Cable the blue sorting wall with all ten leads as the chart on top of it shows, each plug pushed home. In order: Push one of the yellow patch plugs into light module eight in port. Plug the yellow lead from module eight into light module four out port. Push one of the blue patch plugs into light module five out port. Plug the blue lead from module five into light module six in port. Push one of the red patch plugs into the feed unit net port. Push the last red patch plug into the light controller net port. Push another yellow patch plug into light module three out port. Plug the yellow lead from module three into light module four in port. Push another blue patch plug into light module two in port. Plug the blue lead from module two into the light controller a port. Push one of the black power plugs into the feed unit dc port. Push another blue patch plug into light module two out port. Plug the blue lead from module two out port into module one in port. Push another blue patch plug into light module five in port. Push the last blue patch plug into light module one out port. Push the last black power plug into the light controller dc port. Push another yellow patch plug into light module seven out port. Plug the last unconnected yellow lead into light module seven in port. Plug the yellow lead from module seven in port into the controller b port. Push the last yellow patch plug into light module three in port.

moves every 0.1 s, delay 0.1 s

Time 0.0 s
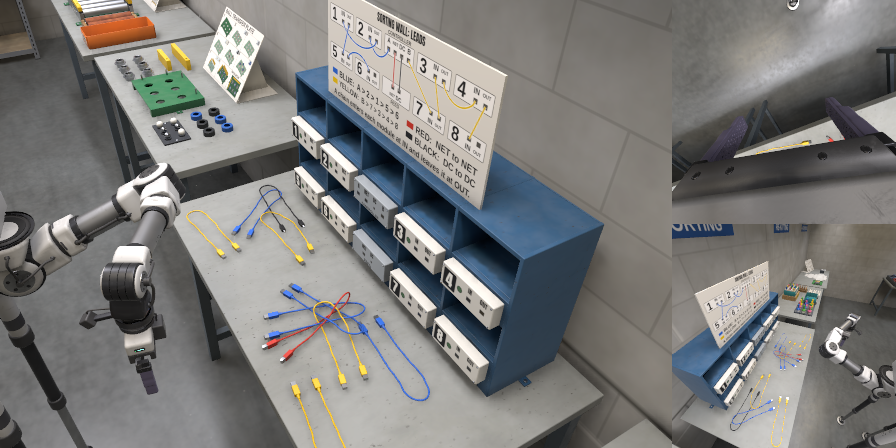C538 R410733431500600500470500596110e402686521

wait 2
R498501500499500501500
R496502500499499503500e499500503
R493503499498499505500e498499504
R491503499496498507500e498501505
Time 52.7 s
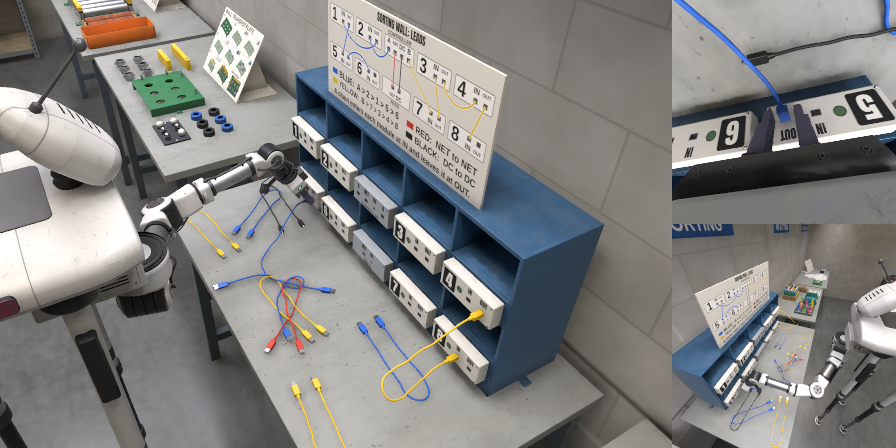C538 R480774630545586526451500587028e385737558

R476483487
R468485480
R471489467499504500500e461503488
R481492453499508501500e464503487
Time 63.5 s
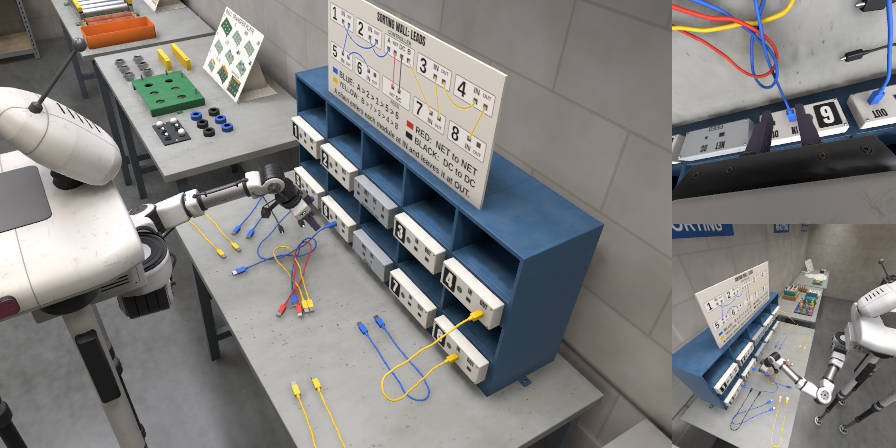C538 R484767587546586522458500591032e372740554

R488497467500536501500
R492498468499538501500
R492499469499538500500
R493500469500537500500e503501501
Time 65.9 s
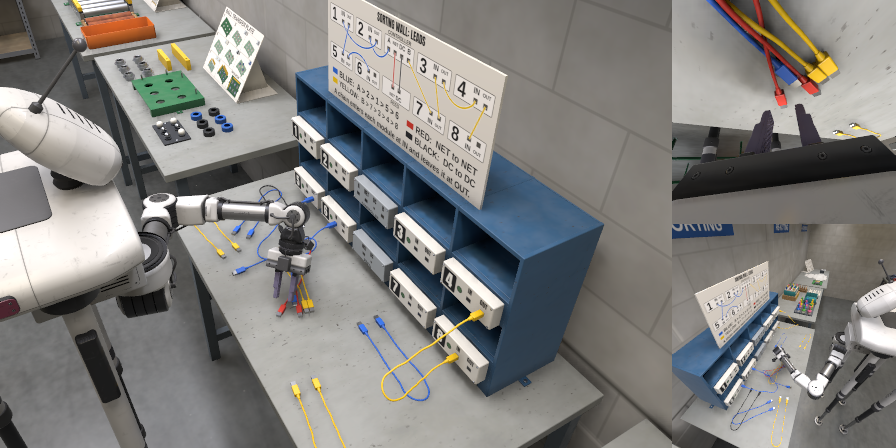C538 R465783527483587454594500466032e385733559

R498508497
R497516495
R497519495500501500500
R498516497
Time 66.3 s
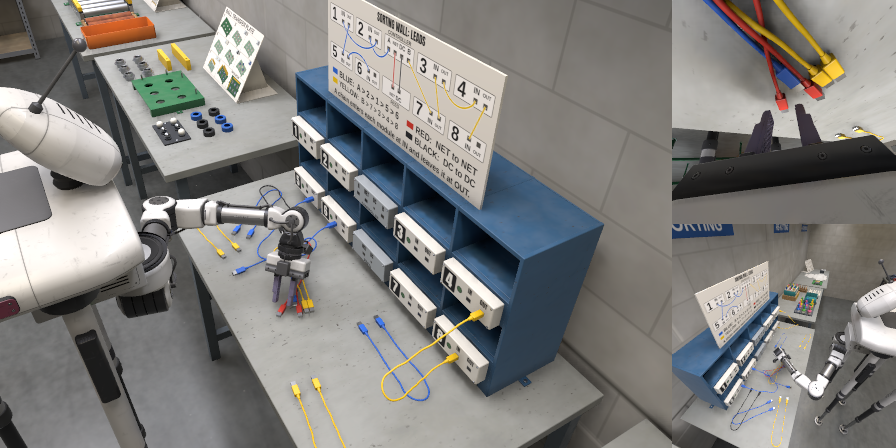C538 R465787526483587454594500466032e384735558

R499514498
R499512499
R500507500
hold
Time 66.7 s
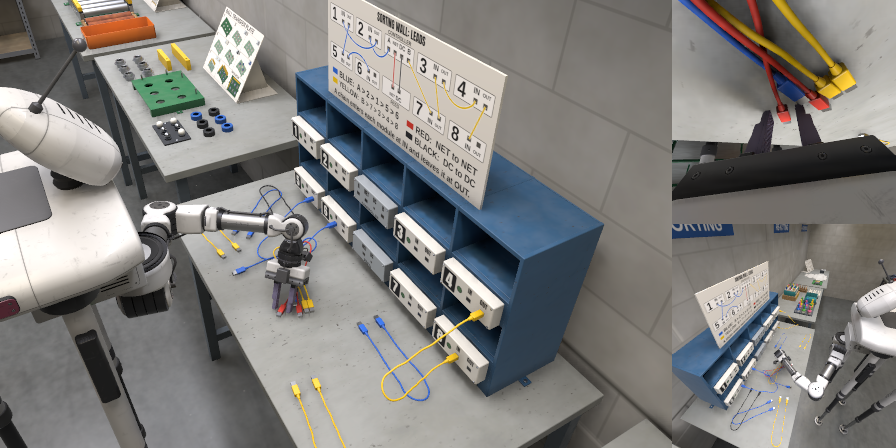C538 R464792525483587454594500465031e384739558

R500503500500500500468
hold
hold
hold
R502503499500500499500
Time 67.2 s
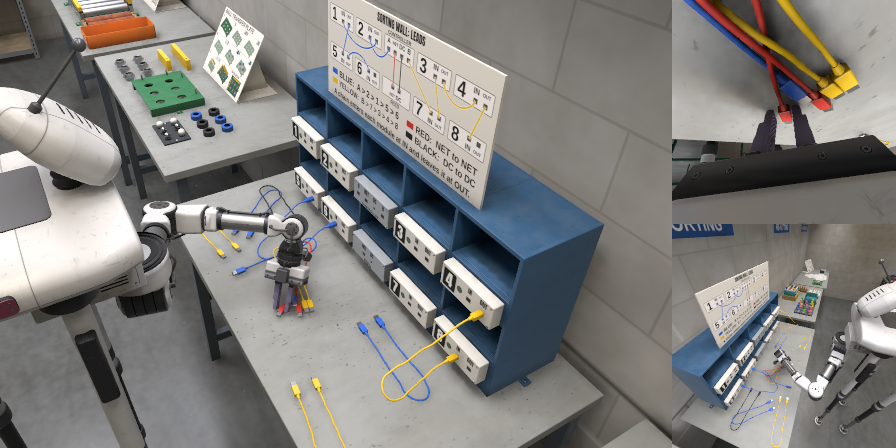C538 R464792525482587454594501466016e384739558

hold
hold
hold
Re499507498
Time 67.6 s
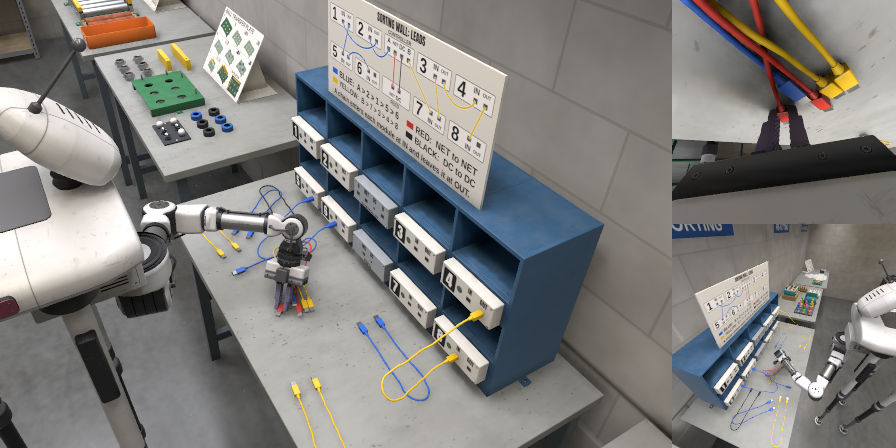C538 R464792525482587454594501465014e384739558

Re499521494
Re499533490
Re501539487
R501503498e502539486
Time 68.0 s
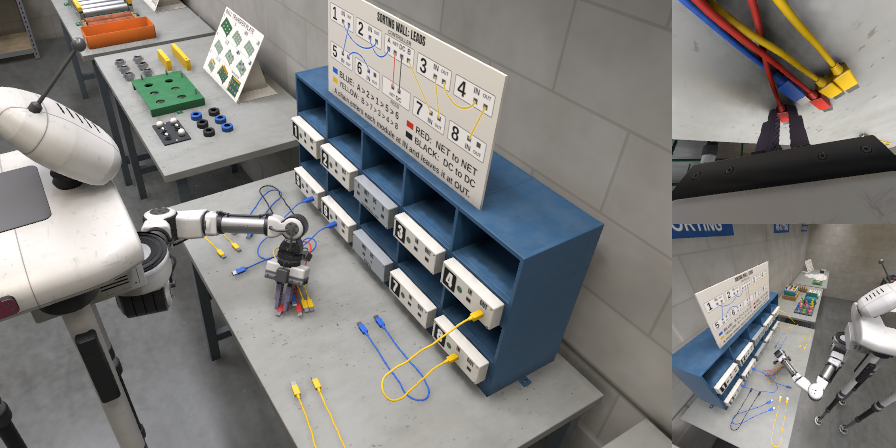C538 R464792525482587454594501465014e384745556

Re504539484
Re505537483
R501499498
R500489498e501500500
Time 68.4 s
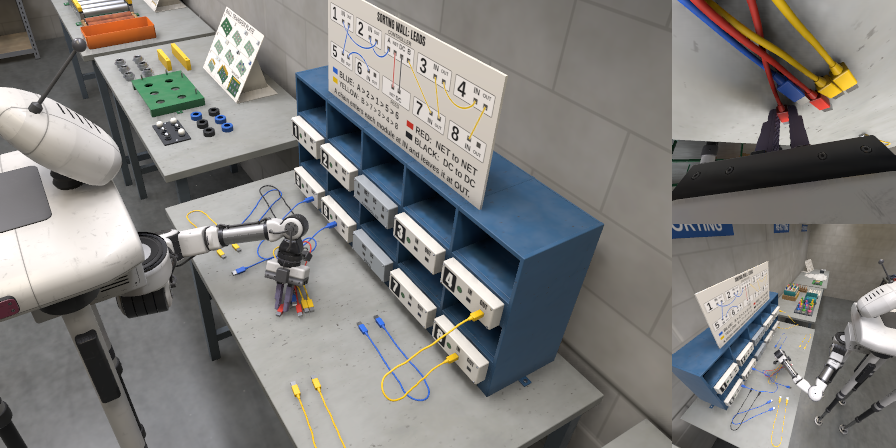C538 R464792525483587454594500465014e385759550

R501474498499498500500e498475512
R502461498498494500500e495454520
R505453495497488501500e493450519
R508449492495480501500e491464511
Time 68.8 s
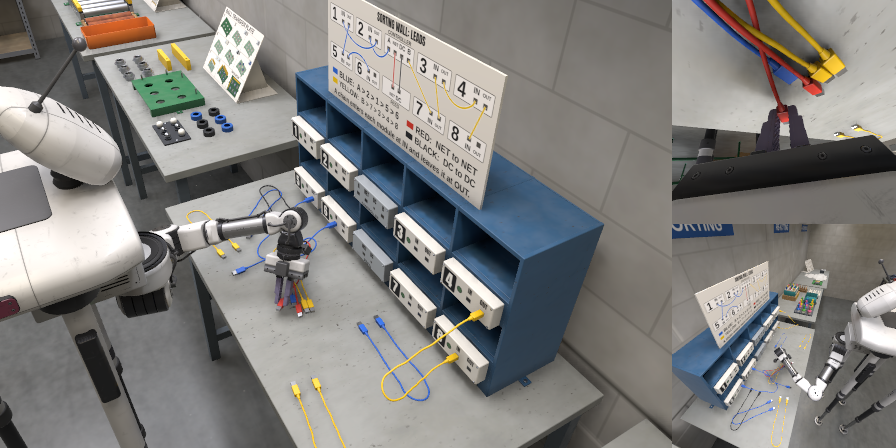C538 R465783525485587453595500469014e385752554

R511448489492475501500e491480504
R511449489491473500500e489487501
R511449488491473500500e488487501
R511448489492473499500e486488500
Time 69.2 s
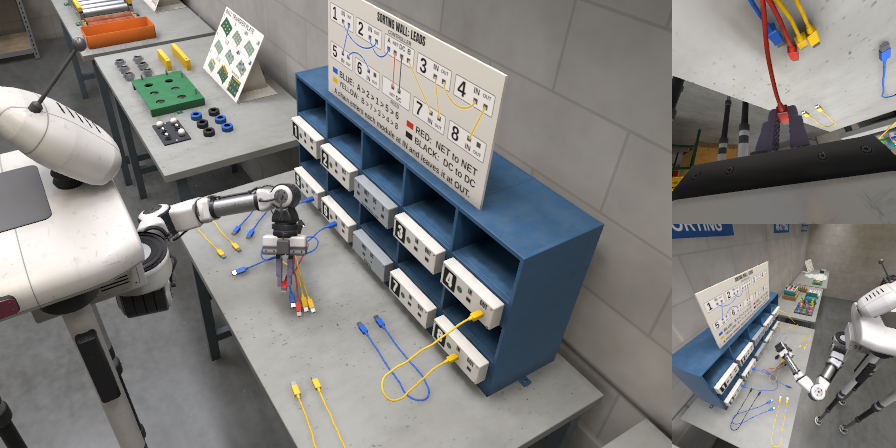C538 R468763521500582443600500500014e381740557

R511448488492473498500e486488499
R511449488492472497500e484487498
R512449488492472497500e483483499
R512449489492473496500e483481499
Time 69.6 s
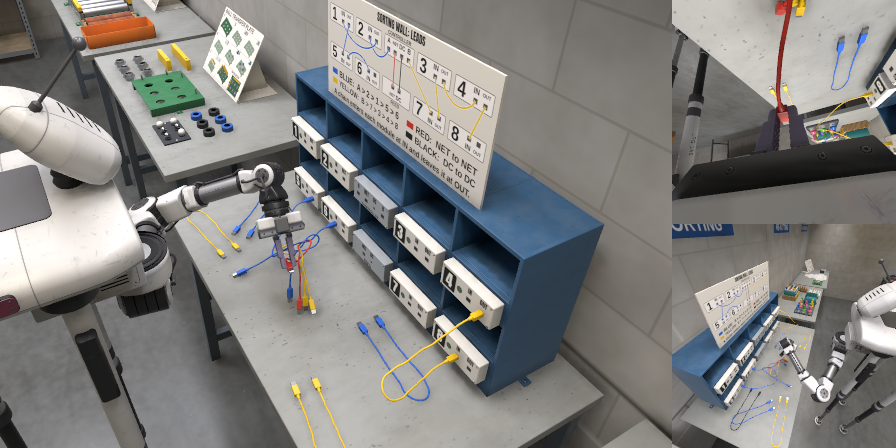C538 R473742516525576440593499537014e376735557

R512449489492473495500e483479498
R512450489492473494500e483477497
R513450489492472493500e482471495
R513451489493473492500e482467495
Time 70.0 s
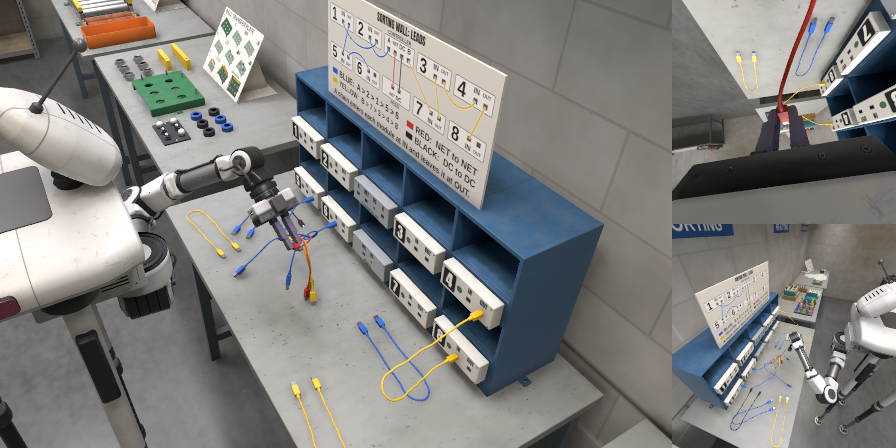C538 R478722511551568447572499569014e369725556

R513451489494473491500e482459492
R514453489494475490500e484456490
R515454489495478489500
R514459489495482489500
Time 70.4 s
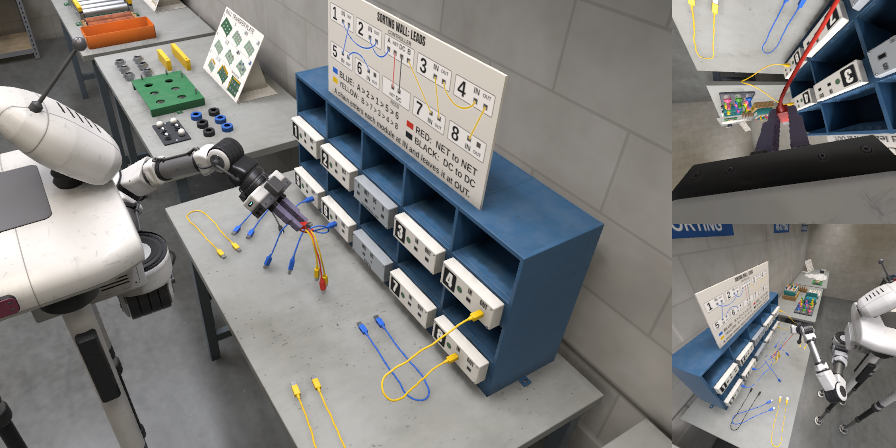C538 R483703507575557467541499591014e362709553

R514463489496485489500
R515465489496488489500e495460486
R515464489497489488500
R515465490498490488500
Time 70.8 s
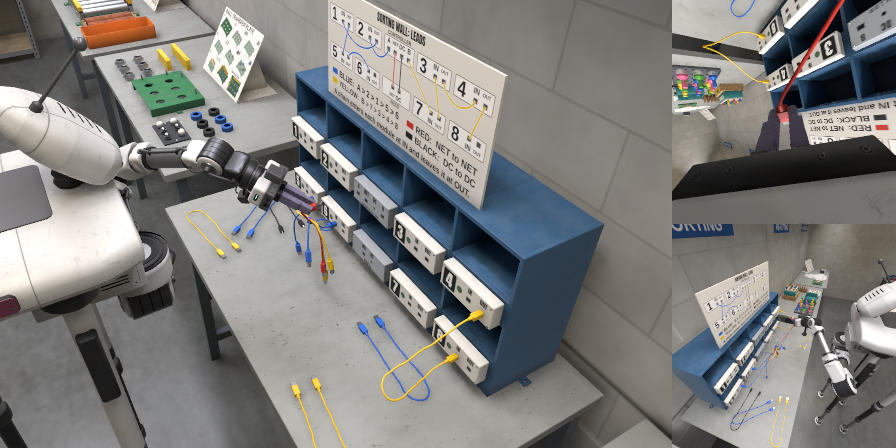C538 R490688504588543482520499598014e359693548

R514465489498491488500e508473492
R514465489498491489500e520485503
R513463488499491490500e530490510
R511459488500491492500e536488510
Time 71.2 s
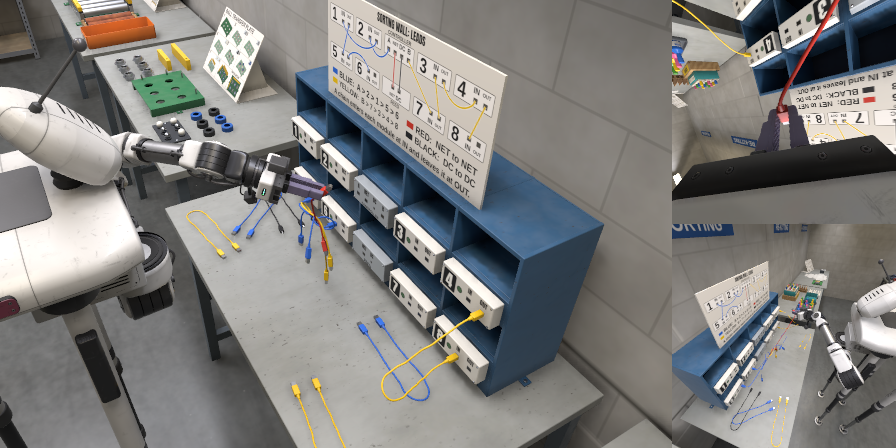C538 R495675500596529494507500600014e362681544

R508455486500490495500e542484508
R504451484499490498500e548481505
R502449482499490500500e554478501
R501447481499490501500e556476497
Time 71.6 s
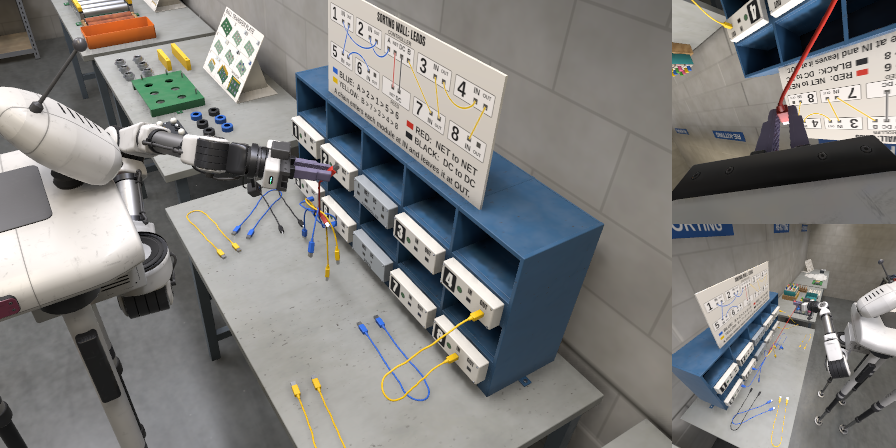C538 R499659495597522507493499600014e378675547

R502449482500491500500e555476491
R504452483500491497500e550477487
R505459485500492495500e543481487
R506470490501493495500e535487489
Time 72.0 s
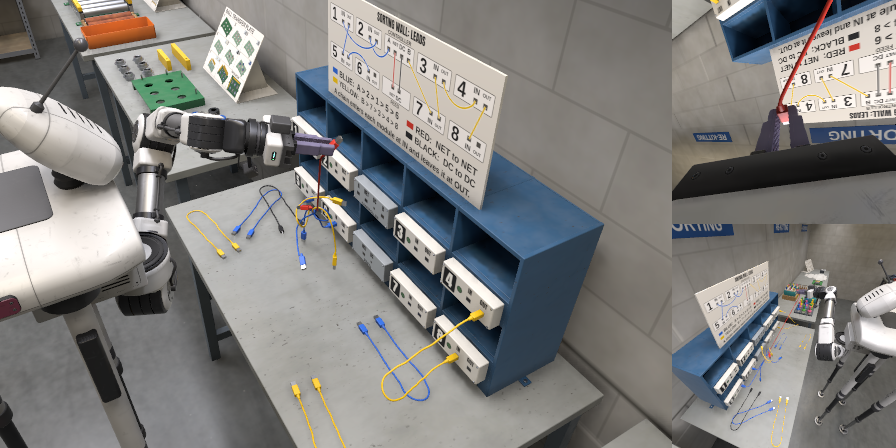C538 R500640488596522519481499598014e398666545

R505481494501495496500e527495494
R502488496e520500497
R500491495e516502499
Re514503501
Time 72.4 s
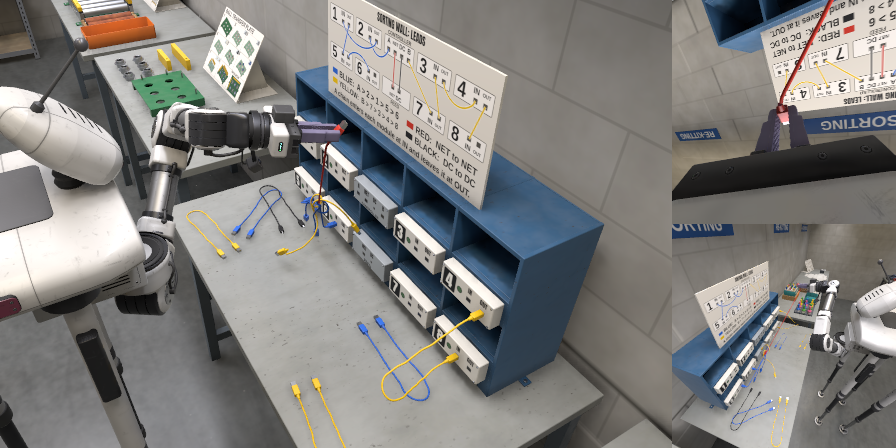C538 R502632487595518527473499596014e409663542

hold
hold
hold
R500500501
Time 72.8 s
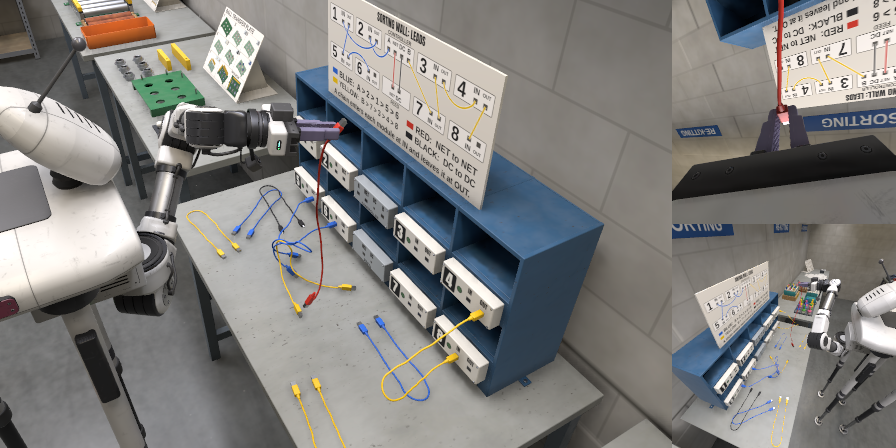C538 R502631485595517526474500597014e413664542

hold
hold
hold
hold
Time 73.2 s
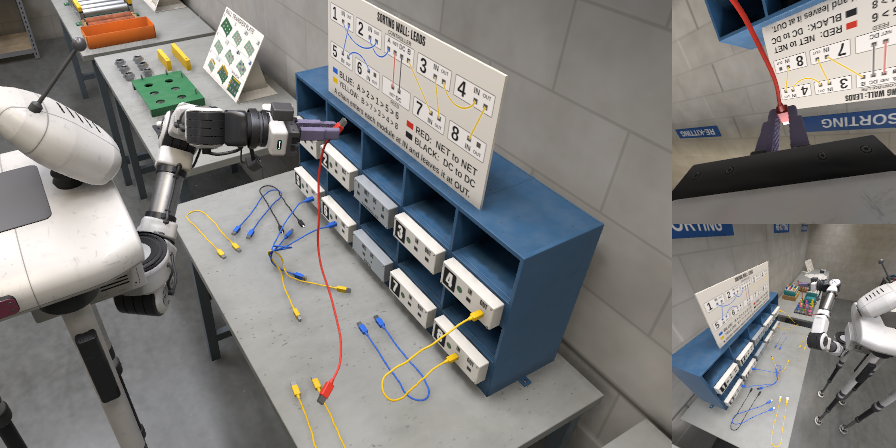C538 R502631485595517526474500596014e413664542

hold
hold
hold
hold
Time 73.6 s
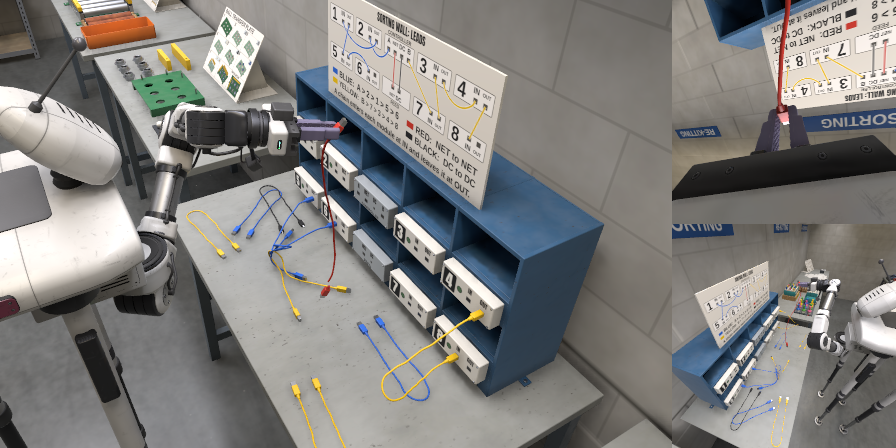C538 R502631485595517526474500596014e413664542

hold
hold
hold
hold
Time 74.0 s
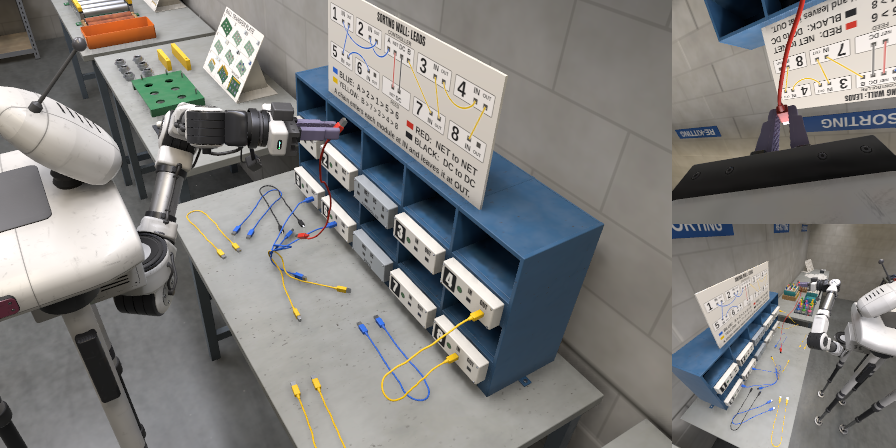C538 R502631485595517526474500596014e413664542

hold
hold
hold
hold
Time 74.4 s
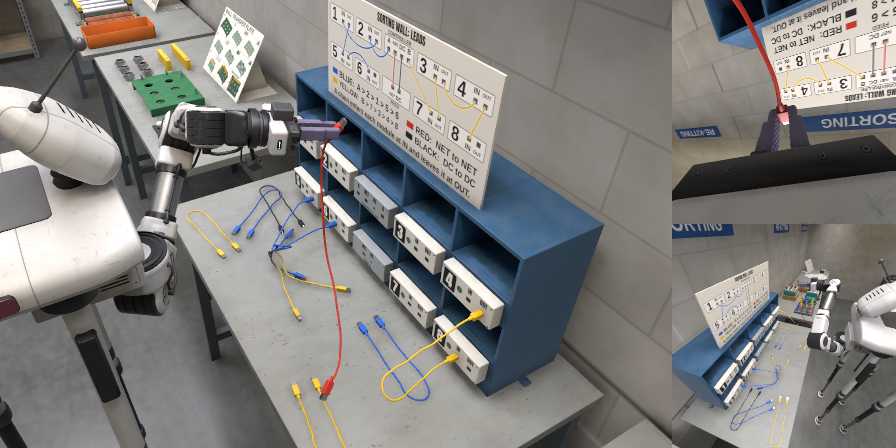C538 R502631485595517526474500596014e413664542

hold
hold
hold
hold
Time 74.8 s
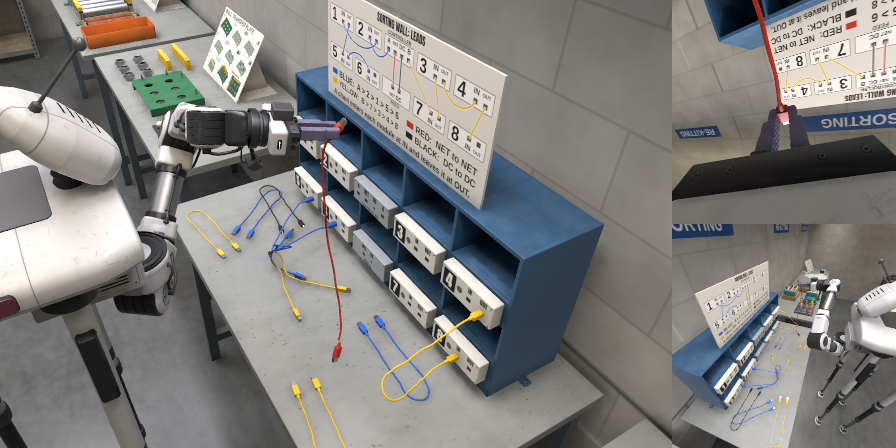C538 R502631485595517526474500596014e413664542

hold
hold
hold
hold
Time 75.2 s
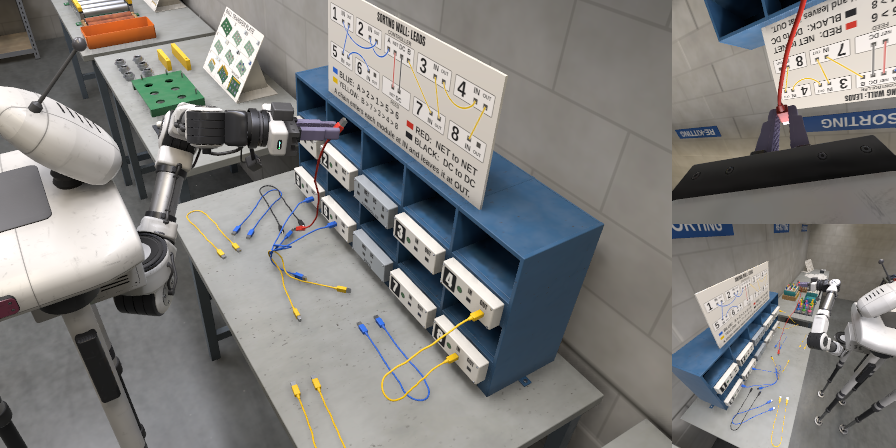C538 R502631485595517526474500596014e413664542

hold
hold
hold
hold
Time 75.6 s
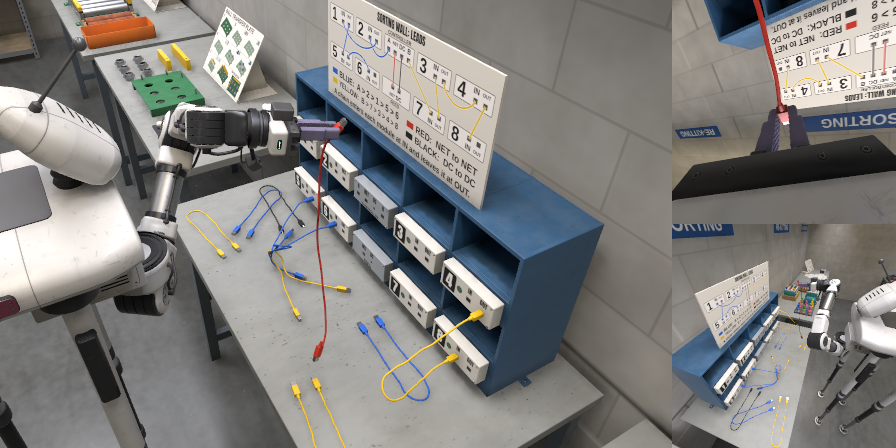C538 R502631485595517526474500596014e413664542

hold
hold
hold
hold
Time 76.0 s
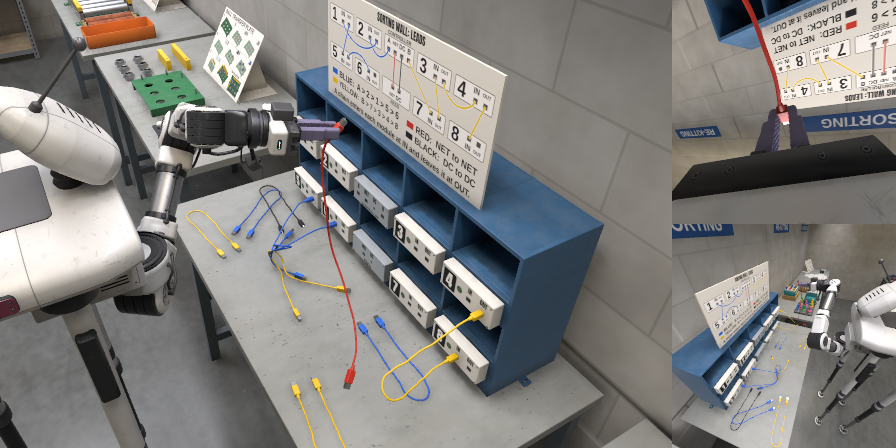C538 R502631485595517526474500596014e413664542

hold
hold
hold
hold
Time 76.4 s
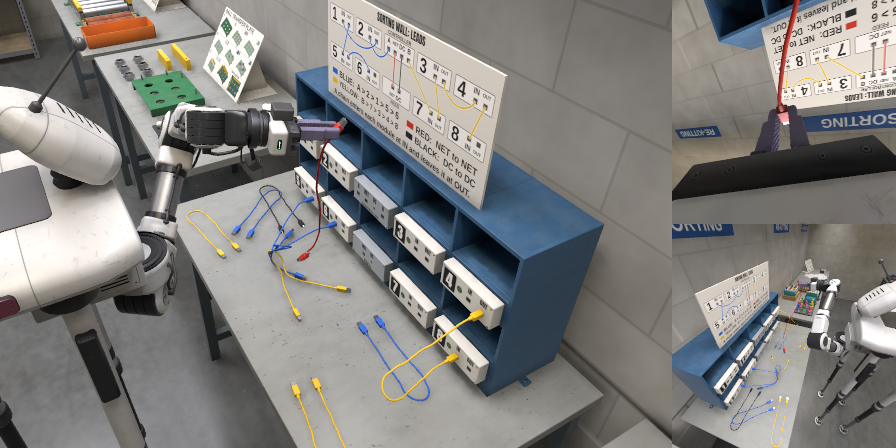C538 R502631485595517526474500596014e413664542

hold
R499509504499497503500e510506502
R497520509498495506500e516511504
R496533514497492509500
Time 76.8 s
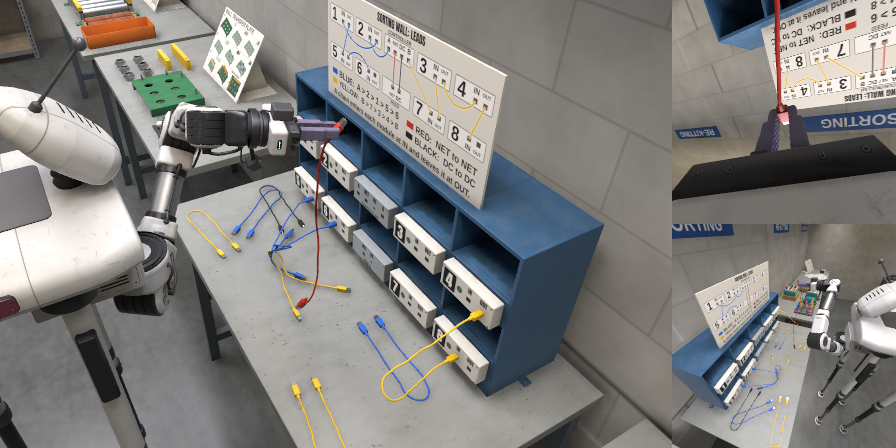C538 R502631486594518527472500596014e414664543

R495541519496489511500
R493548522495487513500
R493552523494487514500
R493554524493487514500e491505505
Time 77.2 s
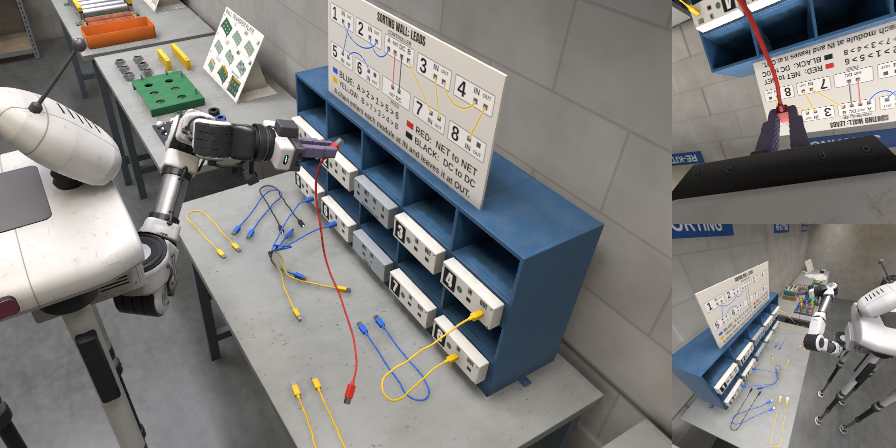C538 R500647493586533538460500591014e416668545

R492553524492487514500e486502504
R492553524491486514500e488503504
R492553523491486513500e494508506
R494553522490487512500e498512508
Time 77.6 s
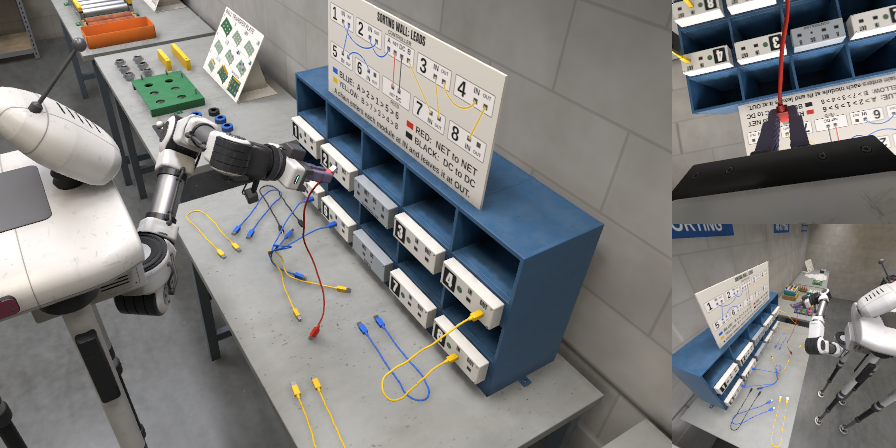C538 R496668503570552549443500582014e411670547

R493553523490487512500e498515509
R492553524489487512500e498517510
R493553524489487511500e497520511
R495553524489489509500e495524512
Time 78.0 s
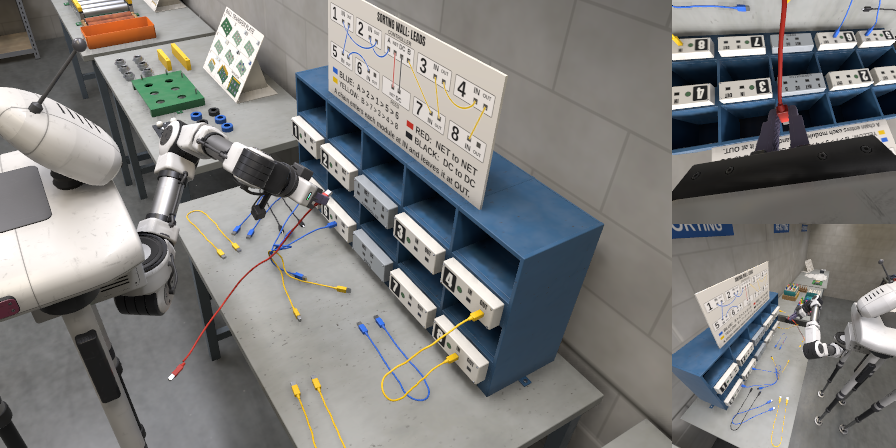C538 R494690512551569551429500570014e410676550

R496553524490491508500e489522511
R497553525491495507500e485523511
R499553525493498506500e485528512
R502555527494501505500e485535513
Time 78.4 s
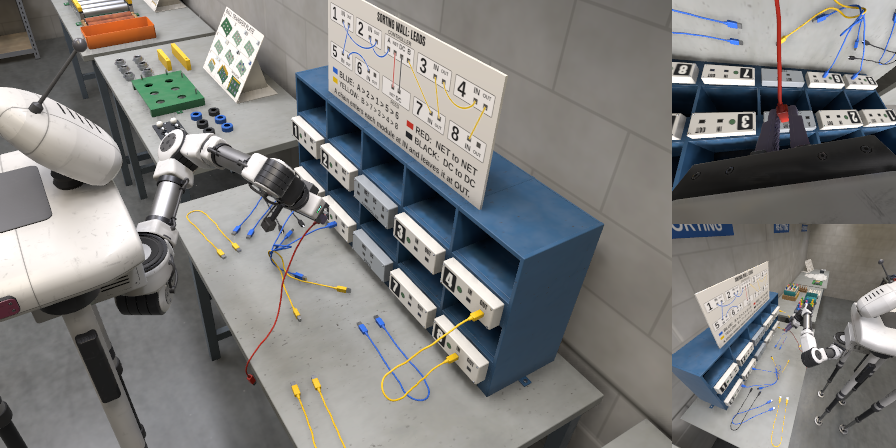C538 R492712522535581546420500561014e406685555

R504556528495504504500e483539512
R506556528497508502500e480540510
R508557528498511501500e479542508
R510557529499514500500e478541505
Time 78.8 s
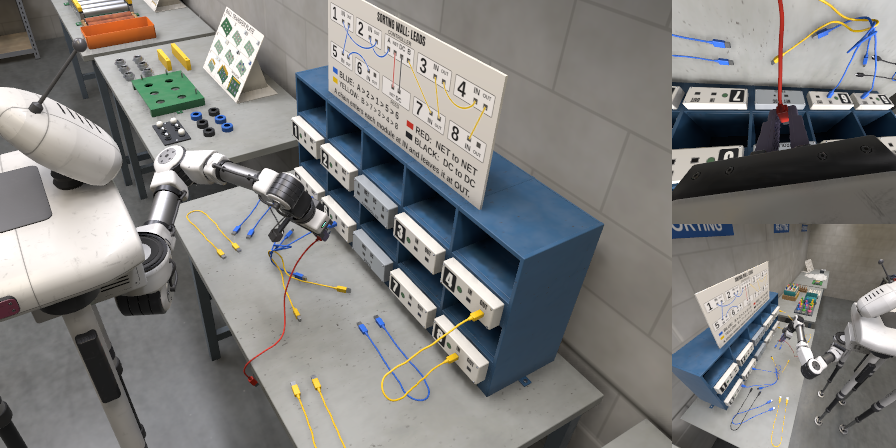C538 R493734533532586539424500565014e400700560

R511556529500515500500e479541503
R511554528501516500500e481538501
R513552528501515500500
R516543526500512499500e492525499
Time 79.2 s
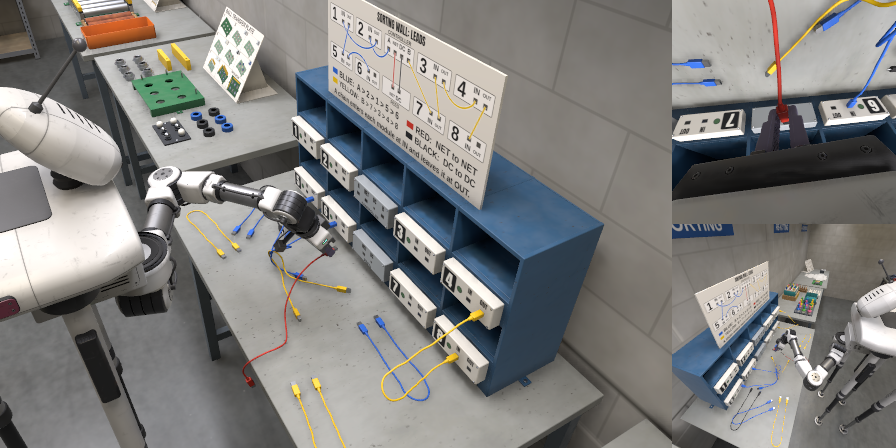C538 R498757544539587531438500579014e392716561

R519533523500509499500
R523522521
R525516518501503500500
R522510514
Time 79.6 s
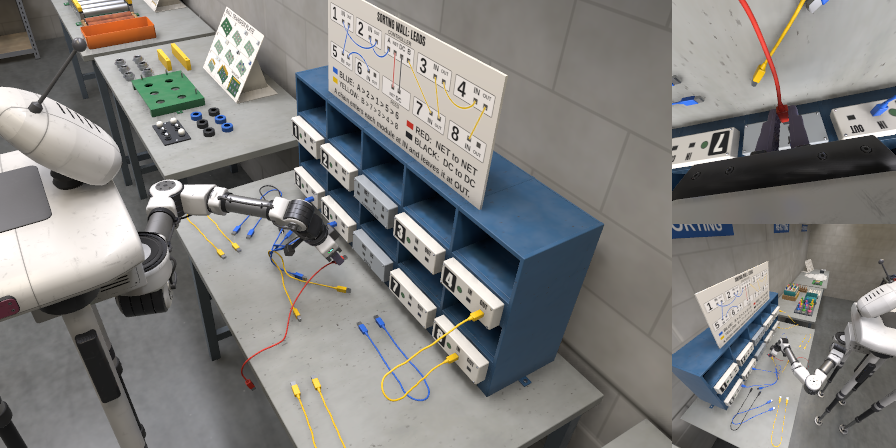C538 R505772554543587525449500586014e392725561

R516505510
R509501506
R505500503
hold
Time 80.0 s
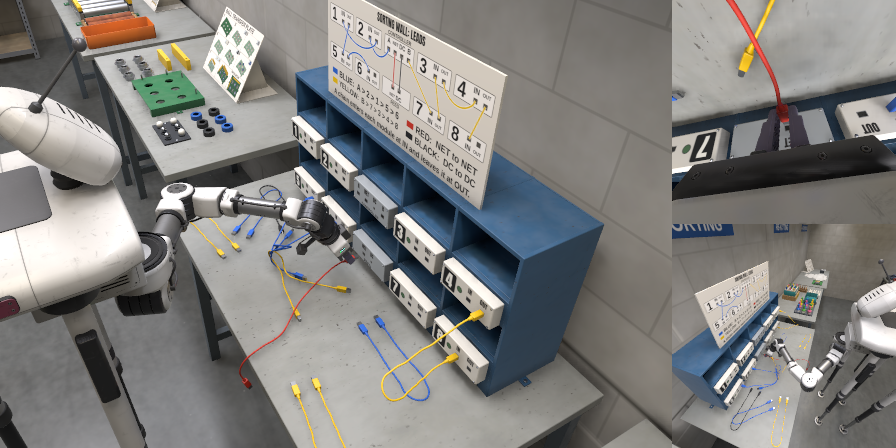C538 R512775558543587525450500587014e398727561

hold
hold
hold
hold
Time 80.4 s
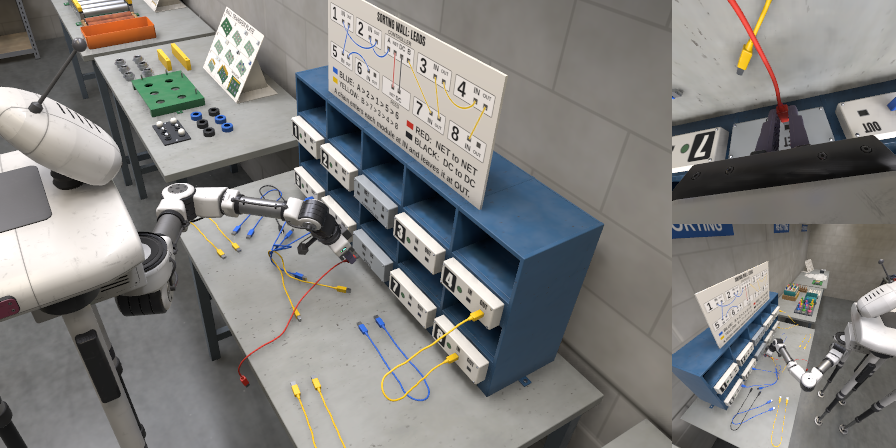C538 R512775559543587525450500587014e398727561

hold
hold
R504500502
R508500504e507498500
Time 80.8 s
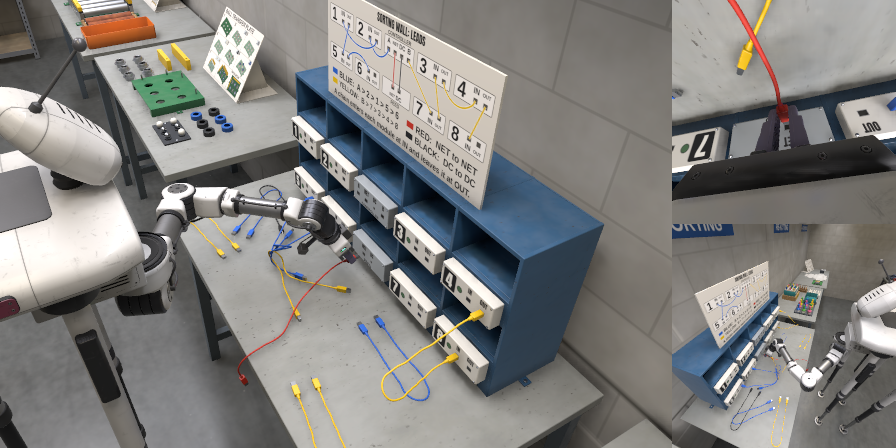C538 R512775559543587525450500587014e398727561

R509500504e508498500
R507500503e506499500
R506501503e505500500
R506500503500500499500e505500500
